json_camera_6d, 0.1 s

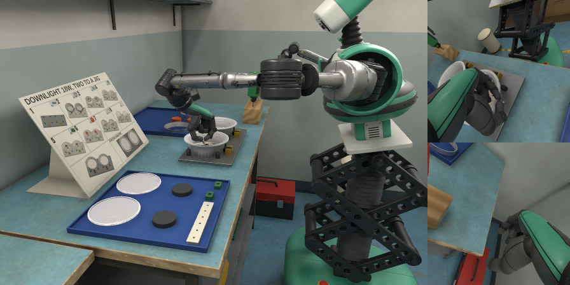R 293 -297 1682, -1 93 37, -91 -16 37, 35, tips 15 13 125, 15 81 125, 6 43 74, -10 40 66, -22 39 59. L -31 -2 1017, 4 96 29, -77 21 -60, 0, tips 17 -35 106, 19 -54 108, 7 -43 68, -10 -41 60, -21 -41 55. Base. Camera 1229, 0 -93 -36
{"right": {"position": [0.293, -0.297, 1.682], "rotation": [-0.404, 0.338, -0.850, -0.915, -0.155, 0.373], "gripper": 0.035, "thumb": [0.015, 0.013, 0.125], "index": [0.015, 0.081, 0.125], "middle": [0.006, 0.043, 0.074], "ring": [-0.010, 0.040, 0.066], "little": [-0.022, 0.039, 0.059]}, "left": {"position": [-0.031, -0.002, 1.017], "rotation": [0.633, 0.202, -0.747, -0.773, 0.214, -0.597], "gripper": 0.000, "thumb": [0.017, -0.035, 0.106], "index": [0.019, -0.054, 0.108], "middle": [0.007, -0.043, 0.068], "ring": [-0.010, -0.041, 0.060], "little": [-0.021, -0.041, 0.055]}, "base": [0.000, 0.000, 0.000]}

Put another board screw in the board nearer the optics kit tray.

{"right": {"position": [0.293, -0.297, 1.682], "rotation": [-0.403, 0.338, -0.850, -0.915, -0.155, 0.372], "gripper": 0.035, "thumb": [0.015, 0.012, 0.125], "index": [0.015, 0.080, 0.126], "middle": [0.006, 0.044, 0.075], "ring": [-0.010, 0.041, 0.066], "little": [-0.021, 0.039, 0.059]}, "left": {"position": [-0.024, -0.010, 1.048], "rotation": [0.496, 0.227, -0.838, -0.867, 0.178, -0.465], "gripper": 0.000, "thumb": [0.018, -0.037, 0.105], "index": [0.019, -0.051, 0.107], "middle": [0.007, -0.043, 0.069], "ring": [-0.010, -0.042, 0.060], "little": [-0.021, -0.041, 0.055]}, "base": [0.000, 0.000, 0.000]}
